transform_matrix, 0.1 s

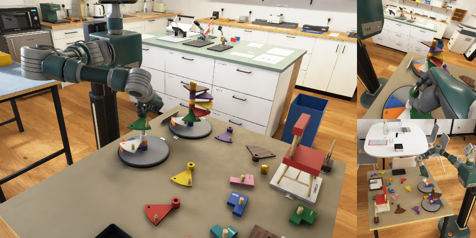R 419 -213 188, -42 3 -91, 6 100 1, 11, tips 15 28 124, 15 62 125, 6 45 63, -11 43 56, -22 41 51. Base. Camera 1015 -834 623, -50 72 -48, 81 59 4
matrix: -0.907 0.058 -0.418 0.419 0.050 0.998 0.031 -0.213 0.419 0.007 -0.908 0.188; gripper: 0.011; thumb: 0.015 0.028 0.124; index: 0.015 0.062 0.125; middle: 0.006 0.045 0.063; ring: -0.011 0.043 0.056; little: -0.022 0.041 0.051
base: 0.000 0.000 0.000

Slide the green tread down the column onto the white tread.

matrix: -0.907 0.058 -0.417 0.419 0.050 0.998 0.031 -0.213 0.418 0.007 -0.909 0.143; gripper: 0.000; thumb: 0.020 0.063 0.108; index: 0.023 0.027 0.106; ring: -0.010 0.043 0.056; little: -0.021 0.040 0.052
